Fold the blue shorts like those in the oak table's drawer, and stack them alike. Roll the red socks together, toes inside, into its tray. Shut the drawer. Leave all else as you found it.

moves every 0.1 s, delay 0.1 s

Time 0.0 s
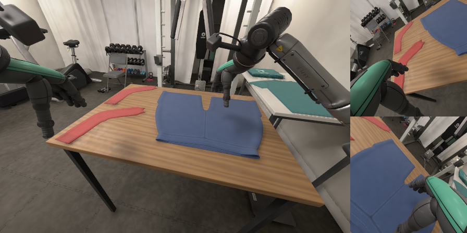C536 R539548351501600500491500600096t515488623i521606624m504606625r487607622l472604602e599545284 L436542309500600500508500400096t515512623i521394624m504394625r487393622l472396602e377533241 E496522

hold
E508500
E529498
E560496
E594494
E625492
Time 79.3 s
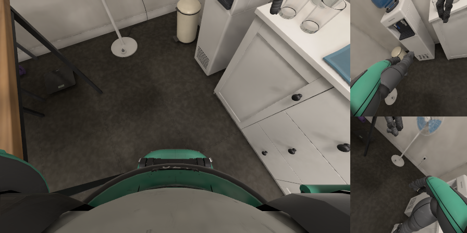C571 R537536328500600501442500582096t515488623i521606624m504606625r487607622l472604602e610538280 L472535336500600500450500413000t564404580i523420605m505416611r487422605l468432591e388506273 E500557

B545495542
B545495542
B544495542
B543495541
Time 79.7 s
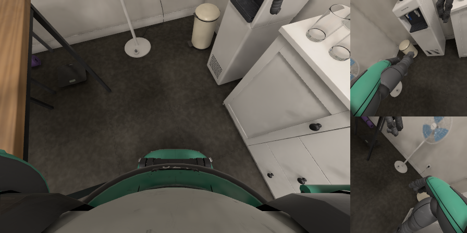C571 R537536328500600501442500582096t515488623i521606624m504606625r487607622l472604602e611538276 L472535336500600500450500413000t564404580i523420605m505416611r487422605l468432591e389506272 E500557

B542495540
B541494538
B540495537
B538495536
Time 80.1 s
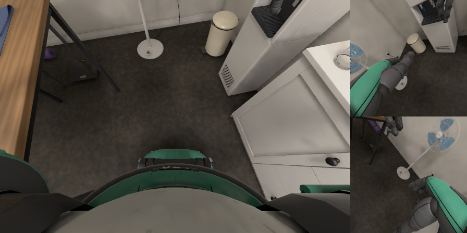C571 R537536328500600500442500582096t515488623i521606624m504606625r487607622l472604602e610538279 L472535336500600500450500413000t564404580i523420605m505416611r487422605l468432591e389506272 E500557

B537496535
B535495534
B534496532
B531496530
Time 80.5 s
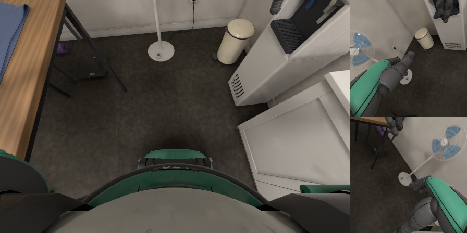C571 R537536328500600501442500582096t515488623i521606624m504606625r487607622l472604602e611538278 L472535336500600500450500413000t564404580i523420605m505416611r487422605l468432591e389506272 E500557

B530496528
B527496526
B525496524
B522497521
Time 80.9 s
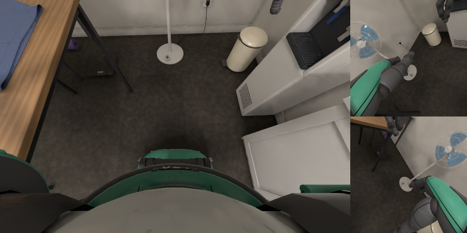C571 R537537328500600500442500582096t515488623i521606624m504606625r487607622l472604602e611538275 L472535336500600500450500413000t564404580i523420605m505416611r487422605l468432591e389506272 E500557

B521497519
B518497517
B515498515
B512498512
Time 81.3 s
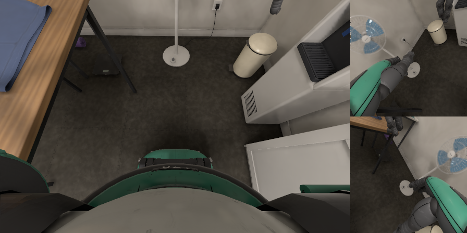C571 R537537328500600500442500582096t515488623i521606624m504606625r487607622l472604602e611538277 L472535336500600500450500413000t564404580i523420605m505416611r487422605l468432591e389506272 E500557

B510499509
B508499507
hold
B502499502
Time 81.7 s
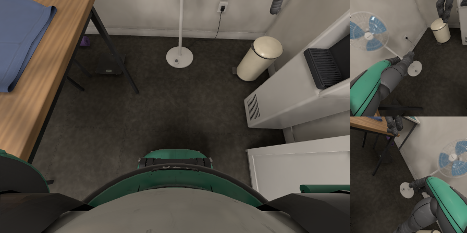C571 R537536328500600501442500582096t515488623i521606624m504606625r487607622l472604602e611538276 L472535336500600500450500413000t564404580i523420605m505416611r487422605l468432591e389506272 E500557

B502499502
B505498505
B508497508
B511496511
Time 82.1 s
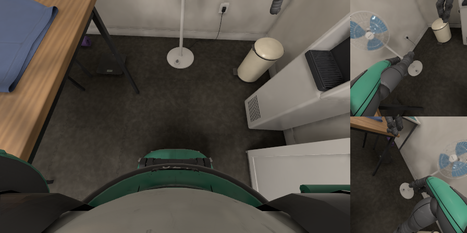C571 R537536328500600501442499582096t515488623i521606624m504606625r487607622l472604602e611538277 L472535336500600500450500413000t564404580i523420605m505416611r487422605l468432591e389506273 E500557

B515495514
B518494517
B521492521
B523492524
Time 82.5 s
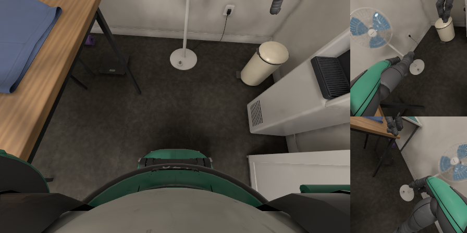C571 R537536328500600501442500582096t515488623i521606624m504606625r487607622l472604602e611538278 L472535336500600500450500413000t564404580i523420605m505416611r487422605l468432591e389506272 E500557

B526491527
B529490529
B532489531
B534489533
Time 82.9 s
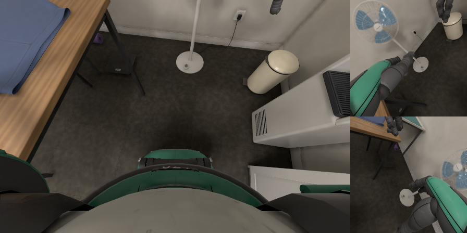C571 R537536328500600501442500582096t515488623i521606624m504606625r487607622l472604602e611538279 L472535336500600500450500413000t564404580i523420605m505416611r487422605l468432591e389506273 E500557

B536488535
B538487538
B540487540
B541487541
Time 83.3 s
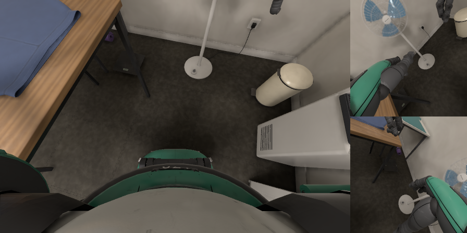C571 R537536328500600501442500582096t515488623i521606624m504606625r487607622l472604602e611538276 L472535336500600500450500413000t564404580i523420605m505416611r487422605l468432591e389506272 E500557

B542486541
B543485542
B544485544
B545486544
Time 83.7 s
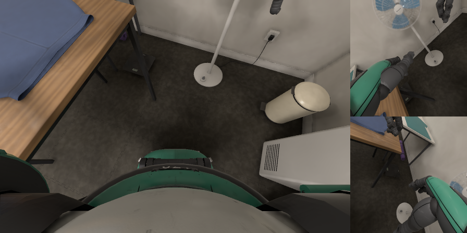C571 R537536328500600501442500582096t515488623i521606624m504606625r487607622l472604602e611538280 L472535336500600500450500413000t564404580i523420605m505416611r487422605l468432591e389506272 E500557

B545486544
B545485544
B545485545
B544486544
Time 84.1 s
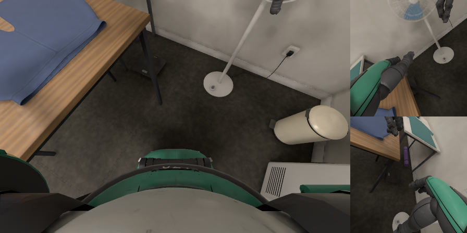C571 R537536328500600501442500582096t515488623i521606624m504606625r487607622l472604602e611538280 L472535336500600500450500413000t564404580i523420605m505416611r487422605l468432591e389506272 E500557

B543486542
B542486541
B541486540
B539487539
